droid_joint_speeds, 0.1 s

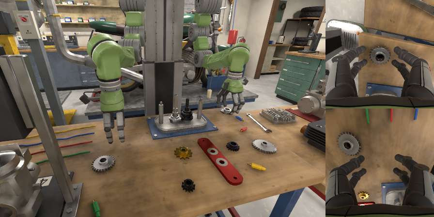R joints 16 -2 61 42 135 127 -58, 529 -324 58, 0 0 -100, -100 4 0, 69, tips 18 -42 146, 18 42 146, -18 42 146, -18 -43 146. L joints 1 -28 50 87 127 139 -45, 396 202 23, 0 0 -100, 99 16 0, 63, tips 18 39 147, 18 -39 147, -18 -39 147, -18 39 147. Torso joints 739. Base. Camera 1011 -288 363, -87 22 -43, 25 97 0

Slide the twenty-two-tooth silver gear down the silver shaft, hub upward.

[0.00, -0.01, 0.01, 0.00, 0.00, 0.00, 0.00, 0.45, 0.000, 0.000, 0.000, 0.000, 0.000, 0.000, 0.000, 0.000, 0.000, 0.000, 0.000, 0.000, 0.01, 0.03, -0.09, 0.00, 0.08, -0.12, 0.07, 0.50, 0.000, 0.000, 0.000, 0.000, 0.000, 0.000, 0.000, 0.000, 0.000, 0.000, 0.000, 0.000, 0.000, 0.000, 0.000, 0.00]
